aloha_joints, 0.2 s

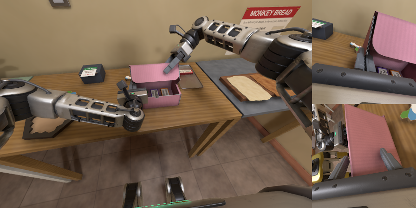R joints 92 26 -92 49 142 -89 -59, 541 -93 969, -27 71 -65, 92 1 -38, 80. L joints 79 22 -112 114 -12 -99 111, 516 55 917, 99 6 -9, 6 -100 3, 2. Torso joints 341. Base. Head -6 48. Camera 118 -8 1212, 67 -7 -74, -11 -99 0
[1.381, 0.375, -1.947, 1.989, -0.211, -1.727, 1.943, 0.02, 1.606, 0.455, -1.613, 0.858, 2.476, -1.547, -1.025, 0.72, 0.341, 0.000, 0.000, 0.000, -0.106, 0.839]

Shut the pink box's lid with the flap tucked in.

[1.381, 0.378, -1.942, 1.992, -0.208, -1.718, 1.949, 0.00, 1.581, 0.414, -1.614, 0.757, 2.482, -1.600, -1.041, 0.72, 0.341, 0.000, 0.000, 0.000, -0.107, 0.838]
